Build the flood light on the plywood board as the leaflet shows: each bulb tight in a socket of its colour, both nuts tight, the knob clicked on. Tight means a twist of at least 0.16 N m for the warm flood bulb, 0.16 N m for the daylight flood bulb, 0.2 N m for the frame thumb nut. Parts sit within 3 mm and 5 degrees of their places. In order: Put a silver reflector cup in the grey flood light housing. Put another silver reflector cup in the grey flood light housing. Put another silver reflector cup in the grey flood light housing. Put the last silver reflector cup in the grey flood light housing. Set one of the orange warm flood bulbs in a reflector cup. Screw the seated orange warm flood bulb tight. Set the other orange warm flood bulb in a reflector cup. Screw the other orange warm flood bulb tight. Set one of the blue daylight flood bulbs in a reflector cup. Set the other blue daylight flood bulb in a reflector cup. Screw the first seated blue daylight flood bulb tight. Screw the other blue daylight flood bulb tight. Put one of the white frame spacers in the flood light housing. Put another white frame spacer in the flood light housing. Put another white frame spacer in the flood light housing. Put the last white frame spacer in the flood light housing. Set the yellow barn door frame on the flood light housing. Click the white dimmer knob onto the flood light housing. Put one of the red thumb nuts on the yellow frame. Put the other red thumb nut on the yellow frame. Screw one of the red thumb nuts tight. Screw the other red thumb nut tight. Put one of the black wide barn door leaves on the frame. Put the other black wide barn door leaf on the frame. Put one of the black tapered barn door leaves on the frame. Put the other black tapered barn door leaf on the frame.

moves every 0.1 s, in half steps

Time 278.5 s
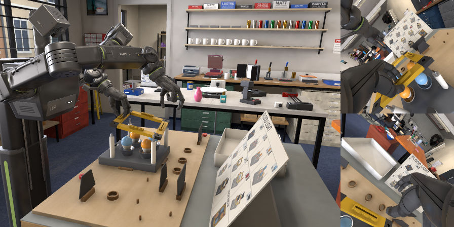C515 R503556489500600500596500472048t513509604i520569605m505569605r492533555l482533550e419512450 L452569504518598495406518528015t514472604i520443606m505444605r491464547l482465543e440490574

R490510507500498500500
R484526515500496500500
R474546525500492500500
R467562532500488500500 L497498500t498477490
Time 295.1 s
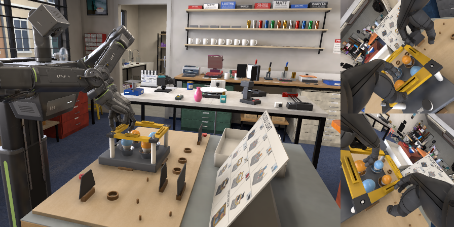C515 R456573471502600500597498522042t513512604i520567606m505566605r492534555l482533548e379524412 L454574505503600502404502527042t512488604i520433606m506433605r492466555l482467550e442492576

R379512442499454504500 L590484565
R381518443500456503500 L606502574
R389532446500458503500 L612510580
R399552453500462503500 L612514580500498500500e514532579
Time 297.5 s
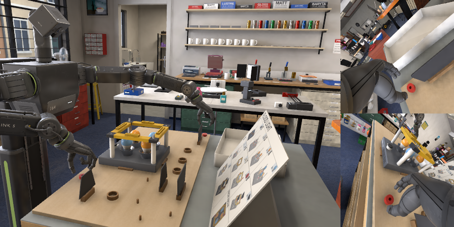C515 R426605456501600500582500558042t513512604i520567606m505566605r492534555l483533549e344542408 L551599573500600500403500526042t512488604i520433606m506433605r492466555l482467550e458541602

L499546499
L497526497
L497510497500500500500
hold
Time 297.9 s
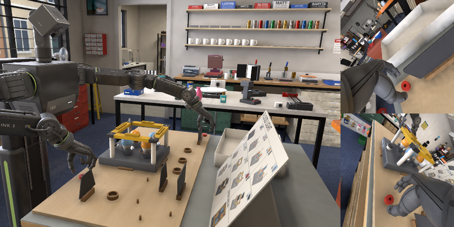C515 R426605456501600500582500558042t513512604i520567606m505566605r492534555l483533549e344542408 L551606572500600500403500525042t512488604i520433606m506433605r492466555l482467550e458545600

hold
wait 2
L496498502
R499502501t500502500i500499500 L496502502t500499500i500501500m499501500
R499508501t500507500i500497500m500497500 L496508502t501493500i500504500m499503500r500500499
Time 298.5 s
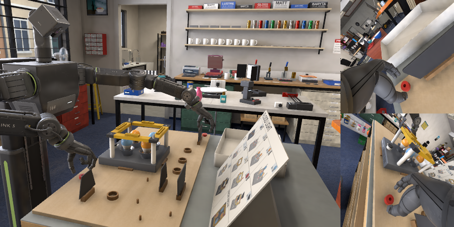C515 R426606456501600500582500558042t513513604i520566606m505566605r492534555l483533549e344542408 L551606572500600500403500526042t512488604i520434606m505433605r492466555l482467550e458545599

R499518501t500502500i500498500m500498500 L494516500t500498500i500503500m500502500r499500500
R499526501t500504500i500497500m500498500 L494524500t500495500m500502500
R499528501t500499500i500499500 L494528500t500501500r500500501
R499526501 L496526502m500501500
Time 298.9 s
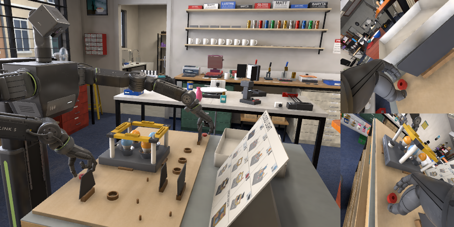C515 R426610456500600500582500558036t513516604i520563606m505564605r492534555l483533549e345542408 L550610572500600500403500526035t513484604i520436606m505436605r491467555l482467550e458547599

R499518501 L497518500t500501500
R497512500 L496510502
R499506501 L496504502
R499502501
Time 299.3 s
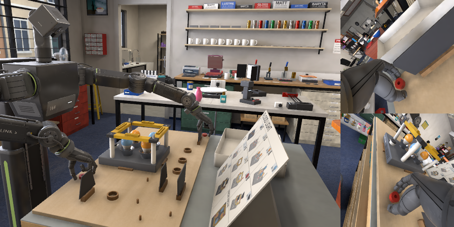C515 R426612456500600500582500558037t513515604i520563606m505564605r492534555l483533549e346543407 L550612572500600500403500526036t513485604i520436606m505436605r492467556l482467550e458549598

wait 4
L496498499
hold
hold
hold
Rt500502500i500496500m500498500 L496498502t500498500i500504500m500503500
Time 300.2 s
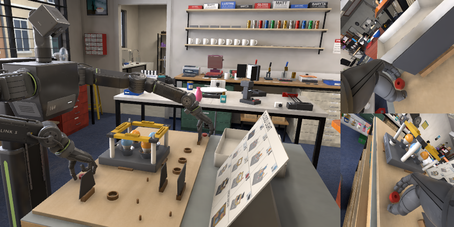C515 R426612456501600500582500558037t513515604i520563606m505564605r492534555l483533549e346543407 L550612572500600500403500526036t513485604i520436606m505436605r492467556l482467550e458549598

Rt500505500i500494500m500495500 Lt500496500i500506500m500505500
Lt500496500i500506500m500505500
Rt500504500i500494500m500495500 Lt500496500i500506500m500505500
Rt500504500i500494500m500496500 Lt500496500i500506500m500505500
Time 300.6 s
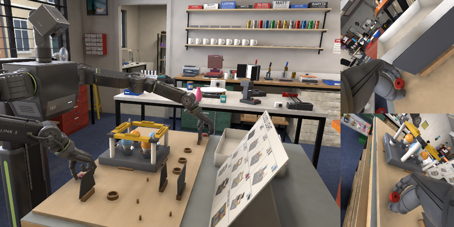C515 R426612456500600500582500558027t513519604i520557606m505559605r492534555l483533549e346543407 L550612572500600500403500526026t513481604i520443606m505441605r492467556l482467550e458549598

Rt500504500i500494500m500496500 Li500506500m500505500
Rt500504500i500494499m500496500 Lt500496500i500507499m500505500
Rt500499500i500499499m500496500 Lt500501500i500502499m500505500
Rm500495500 Lt500497499i500503499m500501499
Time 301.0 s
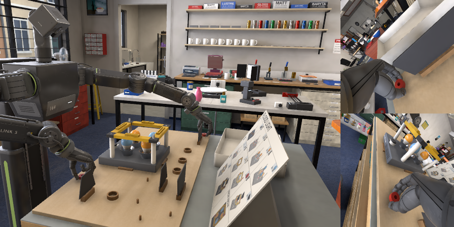C515 R426612456501600500582500558021t512521605i520554606m505555605r492534555l483533549e346543407 L550612572500600500403500526020t513480605i520448606m505446606r492467556l482467550e458549598

Rm500495500 Lt501491498i499504499m500502498r500500498l500500499
Rt501508499i500496500m500500499 Lt501485497i499506499m500504498l501500498
Rt501513497i499494499m500499498r500500498l500500498 Lt501485497i499506498m500505498r500500497
Rt500510498i500496499m500501499 Li499508498m500507498l501500498
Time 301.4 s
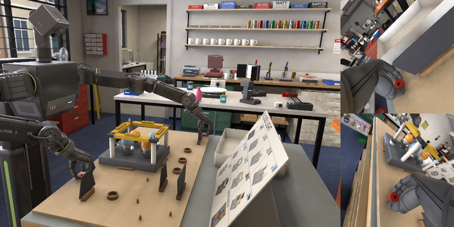C515 R426612456500600500582500558020t513520605i520553606m505553605r492534555l483533549e346543407 L550612572500600500403500526018t513478604i520448606m505446605r492467554l482467549e458549598

Ri499495498m500498499r500500497 Lr500500498l500500498
Rt501509498i499494498m500497499l500500498 Lr500500498l500500498
Rt502509498i499493498r499500498 Lt502487496r500500498l500500498
Rr499500498l500500498
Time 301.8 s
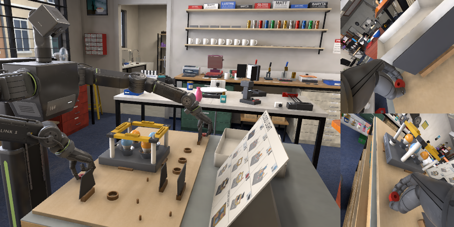C515 R426612456501600500582500558019t512522604i520554605m505553605r492534552l482533547e346543407 L550612572500600500403500526017t512478604i521449606m506446605r492467551l482467546e458549598

Rr500500498l500500498 Lt502486496r500500498l500499498
Rr500500498
hold
Rr500501498l500501498 Lr500499498l500499499
R499494501 L496492502e501490496
